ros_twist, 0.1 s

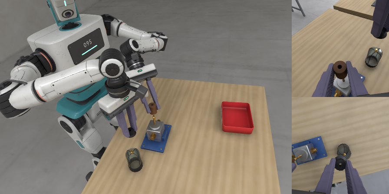R 530 -244 202, 0 0 -100, -20 -98 0, 25. L 531 -98 177, 58 -42 -70, -58 -82 0, 29. Base. Camera 875 -568 713, -48 61 -63, 84 53 -13

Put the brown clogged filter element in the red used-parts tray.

right_twist: {linear: {x: 0.000, y: 0.000, z: 0.000}, angular: {x: 0.00, y: 0.00, z: 0.00}}
right_gripper: {position: 0.014}
left_twist: {linear: {x: 0.082, y: 0.069, z: 0.097}, angular: {x: 0.01, y: 0.00, z: 0.21}}
left_gripper: {position: 0.024}
cmd_vel: {linear: {x: 0.000, y: 0.000}, angular: {z: 0.00}}
